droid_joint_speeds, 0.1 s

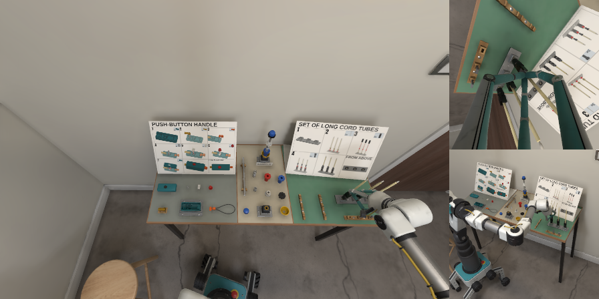R joints 110 82 -111 114 79 -52 17, 637 -437 114, 50 16 -85, 81 26 53, 0, tips 0 -4 199, 5 5 200, -6 5 201. Torso joints 262. Base. Camera 139 14 1013, 51 17 -84, 32 -95 0

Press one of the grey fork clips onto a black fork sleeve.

[0.09, 0.09, 0.11, 0.10, 0.07, -0.19, -0.02, 0.92, 0.000, -0.066, 0.006, 0.067, 0.038, 0.006, -0.068, 0.038, 0.004, 0.001, 0.000, 0.000, 0.00]
